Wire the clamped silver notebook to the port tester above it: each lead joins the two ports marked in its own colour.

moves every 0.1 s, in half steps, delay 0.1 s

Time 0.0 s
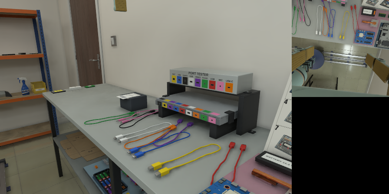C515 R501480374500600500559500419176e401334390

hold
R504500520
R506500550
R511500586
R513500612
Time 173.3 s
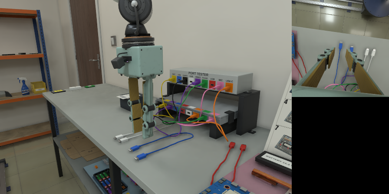C515 R497566396500600500441500581040e416394399

R502578501
R499574502
R500558500
R500538500
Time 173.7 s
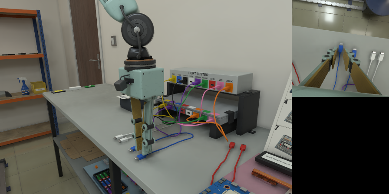C515 R498580396500600500441499581024e426402399

R498516499
R500506500
R500502500498500499490
R500502500500500500476
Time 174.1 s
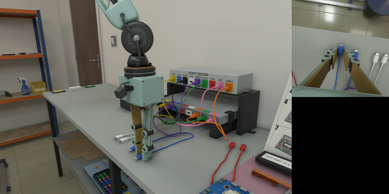C515 R498581396500600500441500581024e427403399

hold
R500502500500500500500
hold
hold
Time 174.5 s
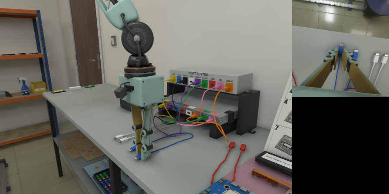C515 R497582396500600500441500581014e427403399

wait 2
R500472500
R502438501500494500500
R502408505500470500500
R506398510499442502500
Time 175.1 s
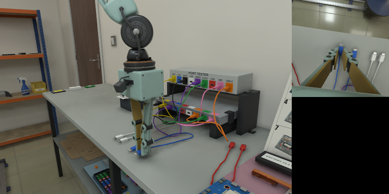C515 R498570397501600500433501574014e419396399

R508402520499424502500
R514414530501418503500
R519426538501414503500
R522432545499412502500
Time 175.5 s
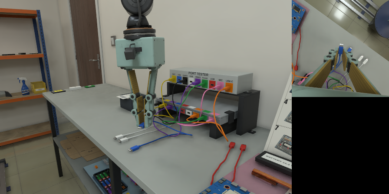C515 R501550402500600500403500523014e410390403

R524438550500412500500
R525444553502412501500
R526450555502410501500
R529458559502412501500
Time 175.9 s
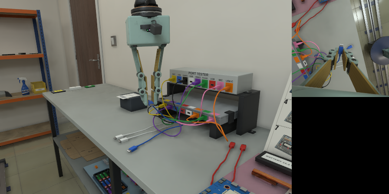C515 R505539412500600499406500465014e407388408

R531468563502412501500
R531476567502412501500
R534486571503412499500
R535494573503412499500
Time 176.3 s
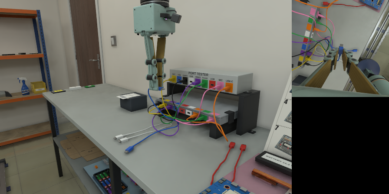C515 R513532428499600499457499410014e410391415

R537500574503414499500
R538500577501414498500
R539502582501414498500
R540500585503414499500
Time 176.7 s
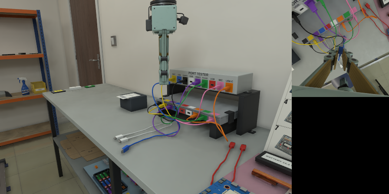C515 R520531443499600499514499401015e417396424

R537502574503428499500
R529500559503448499500
R516500535504472497500
hold
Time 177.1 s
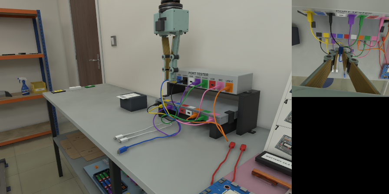C515 R527531458499600499560500420015e422402431

hold
hold
hold
hold
